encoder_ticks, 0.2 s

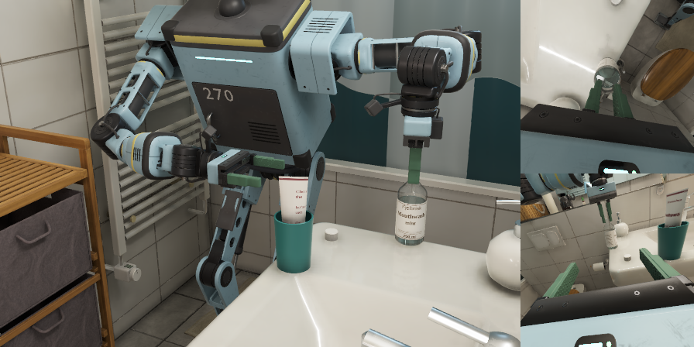R joints 79 4 -79 86 128 -15 105, 418 259 98, -3 100 0, 100 3 0, 110. L joints 1 97 29 93 97 -94 110, 418 576 144, 0 0 -100, -97 -23 0, 21. Torso joints 415. Camera 1528 844 569, -82 -45 -35, -47 88 -2
2948,2090,1150,3026,3503,1876,3246,110,2061,3155,2378,3105,3151,984,3298,21,415

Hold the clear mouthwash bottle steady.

2948,2091,1150,3027,3503,1877,3246,110,2083,3169,2390,3109,3166,954,3311,0,415
